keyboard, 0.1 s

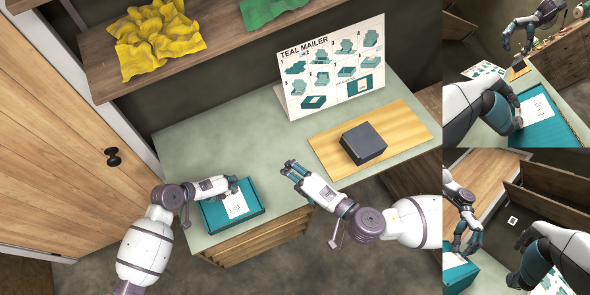R 82 1001 346, -49 68 55, -45 -74 50, 59, tips 21 18 153, 30 98 154, 5 98 154. L -144 1110 344, 24 96 11, -85 26 -46, 21, tips 21 -39 152, 30 -80 155, 6 -81 154. Base. Camera 1200, -13 90 42, 99 15 0

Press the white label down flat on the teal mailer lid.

L> d5 r3 s11 z6
